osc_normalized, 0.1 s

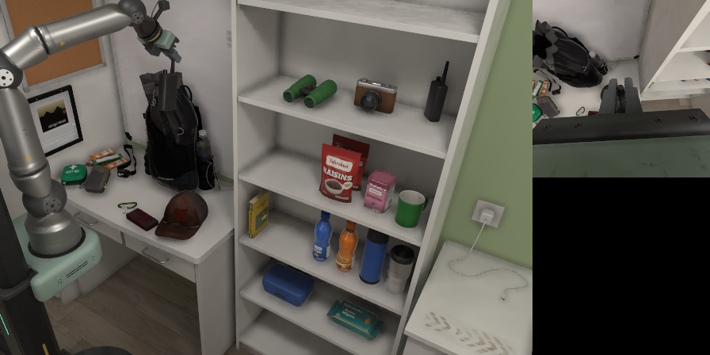R 494 -126 721, 68 0 -73, 0 -100 0, 9. Base. Camera -531 -1090 1162, 72 44 -54, 53 -85 3

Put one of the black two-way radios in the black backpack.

[0.019, 0.024, 0.001, 0.003, -0.008, 0.006, 0.88, 0.000, -0.002, 0.000]
